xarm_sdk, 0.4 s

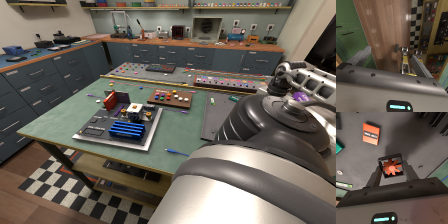R -16 -655 65, 0 0 -100, -85 53 0, 57. L 380 384 318, 0 0 -100, 0 -100 0, 110. Base. Head -55 40. Camera 89 -70 437, 44 -63 -64, -82 -57 0
right.set_servo_cartesian([-15.7, -655.5, 65.2, 179.9, -0.2, -121.7])
right.set_gripper_position(438)
left.set_servo_cartesian([380.3, 383.9, 317.7, 180.0, -0.1, 0.1])
left.set_gripper_position(850)
base.move(0.0, 0.0, 0.0)
head.move(-54.9, 39.9)

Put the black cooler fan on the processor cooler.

right.set_servo_cartesian([63.8, -604.3, 87.1, 180.1, -0.1, -112.4])
right.set_gripper_position(361)
left.set_servo_cartesian([380.4, 384.1, 317.3, 180.0, 0.0, 0.1])
